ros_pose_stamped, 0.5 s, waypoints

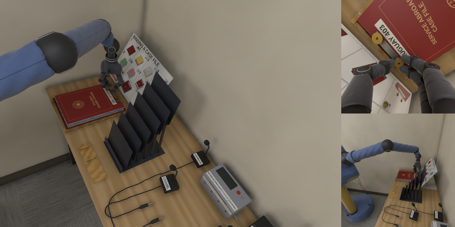R 776 -786 60, -1 1 -100, 19 98 0, 11, tips 0 -18 175, 15 16 177, -15 14 177. Base. Camera -248 -946 1014, 67 -13 -73, -1 -98 18
pose: {position: {x: 0.7763, y: -0.7861, z: 0.0601}, orientation: {x: -0.095, y: -0.996, z: -0.002, w: 0.004}}
gripper: {position: 0.0109}
thumb: {thumb_x: 0.0000, thumb_y: -0.0183, thumb_z: 0.1755}
index: {index_x: 0.0152, index_y: 0.0158, index_z: 0.1773}
middle: {middle_x: -0.0152, middle_y: 0.0144, middle_z: 0.1768}
base: {forward: 0.0000, left: 0.0000, turn_left: 0.000}

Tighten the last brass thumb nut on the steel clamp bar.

pose: {position: {x: 0.7770, y: -0.7851, z: 0.0621}, orientation: {x: -0.573, y: -0.820, z: -0.003, w: 0.004}}
gripper: {position: 0.0000}
thumb: {thumb_x: 0.0000, thumb_y: -0.0056, thumb_z: 0.1702}
index: {index_x: 0.0152, index_y: 0.0071, index_z: 0.1739}
middle: {middle_x: -0.0152, middle_y: 0.0065, middle_z: 0.1738}
